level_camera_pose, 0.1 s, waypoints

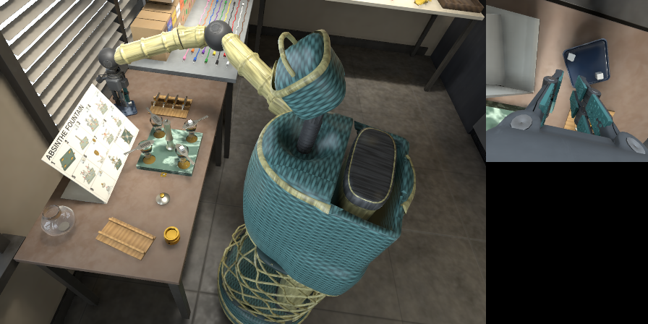R -513 1002 1133, 0 100 0, 17 0 99, 25. Base. Camera 1869, 6 78 62, 100 -7 0
R372750533500600500517500599025 B500500500

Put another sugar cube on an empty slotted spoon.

R370751533499600500521500598025
